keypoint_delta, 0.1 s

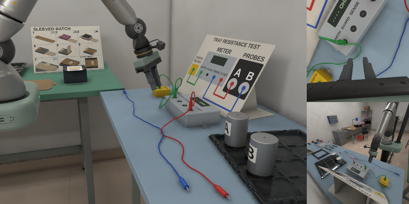R 11 289 1067, 33 94 0, -53 19 -83, 24. Camera 1192, 0 32 95, 100 0 0

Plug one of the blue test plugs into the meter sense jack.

R492497521480505516473506521
